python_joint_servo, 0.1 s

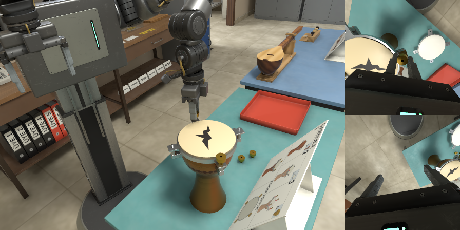R joints 136 25 -95 129 -72 41 -161, 359 -143 545, 0 0 -100, 0 100 0, 110. L joints 114 29 -127 118 -59 7 -151, 466 227 311, 0 -1 -100, -57 82 -1, 27. Torso joints 803. Base. Camera 989 -207 780, -69 45 -57, 60 79 -10
right.servo_j([2.377, 0.437, -1.654, 2.259, -1.264, 0.722, -2.805])
right.gripper.move(0.110)
left.servo_j([1.989, 0.506, -2.210, 2.068, -1.025, 0.126, -2.632])
left.gripper.move(0.027)
torso.move(0.803)
base.move(0.000, 0.000, 0.000)

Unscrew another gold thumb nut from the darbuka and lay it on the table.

left.servo_j([1.983, 0.509, -2.201, 2.067, -1.034, 0.124, -2.520])
left.gripper.move(0.020)
